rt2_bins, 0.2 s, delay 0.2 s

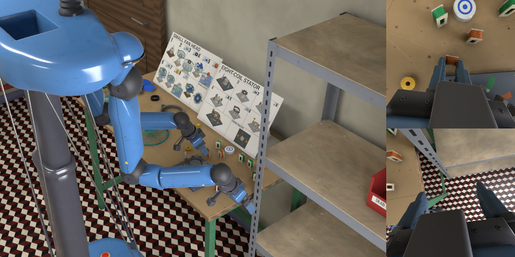R 387 -467 115, 50 0 -87, 0 -100 0, 94. L 539 -56 36, 48 -12 -87, -22 -97 0, 21. Base. Camera -591 -1430 1403, 50 65 -57, 79 -61 0

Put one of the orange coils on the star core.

0 128 128 128 128 128 128 0 128 128 146 128 128 128 255 128 128 128
